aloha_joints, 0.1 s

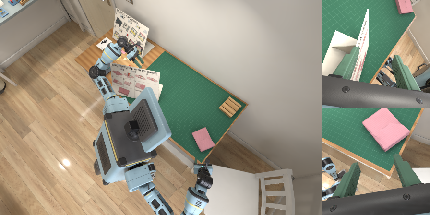R joints 108 79 -61 117 -66 68 -27, 473 -285 1019, 29 60 -74, 91 -42 1, 60. L joints 91 105 -30 93 -38 97 -16, 349 502 1164, 33 -63 -70, -50 -75 44, 59. Torso joints 360. Base. Camera 224 -415 2399, 10 39 -91, 93 -37 -6
[1.581, 1.840, -0.523, 1.618, -0.662, 1.693, -0.276, 0.53, 1.894, 1.372, -1.072, 2.048, -1.154, 1.183, -0.477, 0.55, 0.360, 0.000, 0.000, 0.000]

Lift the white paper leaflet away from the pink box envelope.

[1.579, 1.837, -0.518, 1.620, -0.664, 1.693, -0.272, 0.53, 1.892, 1.372, -1.073, 2.044, -1.152, 1.183, -0.481, 0.55, 0.360, -0.008, 0.022, -0.003]
